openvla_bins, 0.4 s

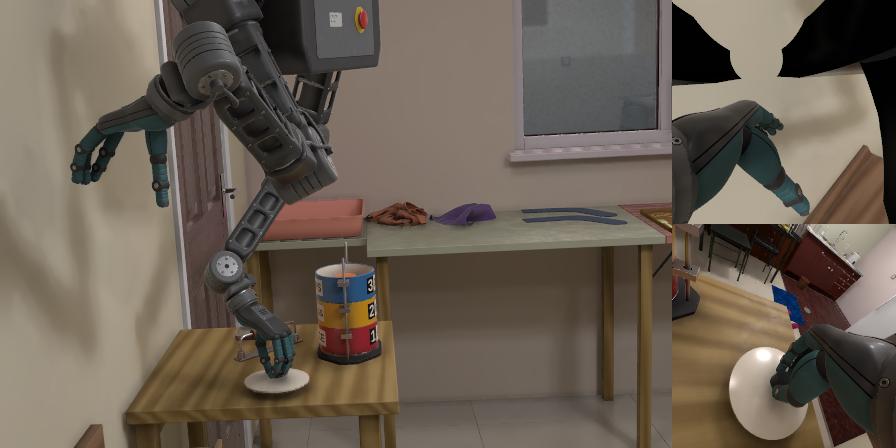R -123 293 1850, 5 98 18, 84 5 -53, 16, tips 15 31 124, 22 64 125, 4 60 125, -13 57 121. L -281 -51 1224, -19 93 30, 89 30 -36, 96, tips 15 12 123, 21 -106 124, 4 -106 125, -12 -107 122. Base. Camera 671, -6 -98 -19

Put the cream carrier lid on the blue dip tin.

139 69 146 128 128 128 0 129 132 126 128 125 127 128 127 127 128 128 128 128 128 128 128 128 128 255 128 128 128 128 128 128 128 128 128 128 128 128 128 128 128
